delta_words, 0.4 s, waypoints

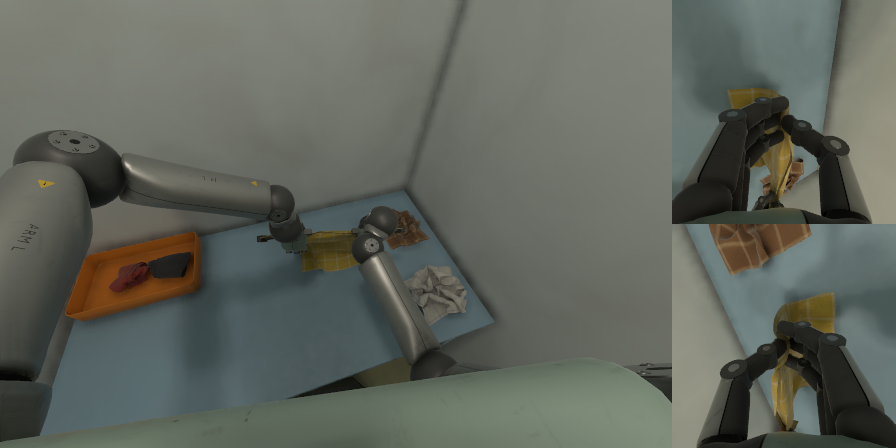R 95 665 473, -6 89 46, 10 46 -88, 0, tips 0 -5 143, 23 2 144, 0 12 147, -23 4 145. L -125 650 449, -5 88 46, -10 -47 88, 0, tips 0 5 142, 23 -4 144, 0 -12 147, -23 -5 144. Base. Head -7 52. Camera 1590, 0 79 62, 100 0 0

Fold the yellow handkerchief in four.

R left 3 down 25 away 26 tipnear 7 open 1t500507497i500499499m500491497r500499500 L left 3 down 25 away 26 tipnear 7 tipright 1 open 1t500494497i500500500m500508497r500501500 B500500500 E501500
